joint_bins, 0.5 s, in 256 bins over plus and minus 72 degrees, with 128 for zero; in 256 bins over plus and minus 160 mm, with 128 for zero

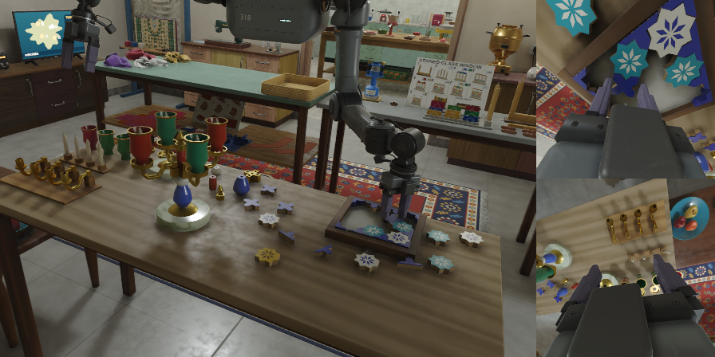R joints 109 92 -102 121 -82 -7 130, 404 -473 357, 31 -3 -95, -19 -98 -3, 94. L joints -3 2 29 96 41 -95 -31, 323 485 47, 0 0 -100, 62 -79 0, 47. Torso joints 515. Base. Camera 1406 461 605, -86 -28 -42, -33 94 6

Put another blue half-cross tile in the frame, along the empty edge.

128 128 128 128 128 128 128 255 137 131 111 121 111 127 117 113 128 128 128 128
